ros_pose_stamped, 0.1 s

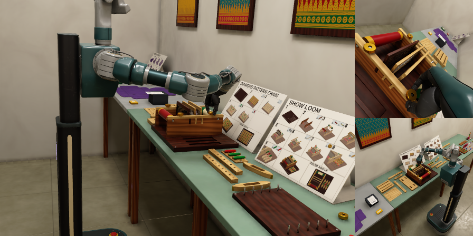R 575 -34 940, 0 -1 -100, -26 97 -1, 15, tips 14 27 125, 15 67 125, 7 45 70, -10 41 63, -22 40 56. Base. Camera -182 -1612 1348, 33 91 -25, 94 -33 5
pose: {position: {x: 0.5749, y: -0.0343, z: 0.9401}, orientation: {x: 0.132, y: -0.991, z: 0.003, w: 0.001}}
gripper: {position: 0.0146}
thumb: {thumb_x: 0.0142, thumb_y: 0.0265, thumb_z: 0.1245}
index: {index_x: 0.0151, index_y: 0.0673, index_z: 0.1251}
middle: {middle_x: 0.0066, middle_y: 0.0451, middle_z: 0.0700}
ring: {ring_x: -0.0097, ring_y: 0.0415, ring_z: 0.0625}
little: {little_x: -0.0217, little_y: 0.0401, little_z: 0.0562}
base: {forward: 0.0000, left: 0.0000, turn_left: 0.000}

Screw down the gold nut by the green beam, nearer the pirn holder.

pose: {position: {x: 0.5750, y: -0.0342, z: 0.9402}, orientation: {x: 0.132, y: -0.991, z: 0.003, w: 0.001}}
gripper: {position: 0.0187}
thumb: {thumb_x: 0.0102, thumb_y: 0.0236, thumb_z: 0.1245}
index: {index_x: 0.0201, index_y: 0.0703, index_z: 0.1251}
middle: {middle_x: 0.0066, middle_y: 0.0450, middle_z: 0.0696}
ring: {ring_x: -0.0097, ring_y: 0.0415, ring_z: 0.0627}
little: {little_x: -0.0214, little_y: 0.0401, little_z: 0.0557}
base: {forward: 0.0000, left: 0.0001, turn_left: 0.000}
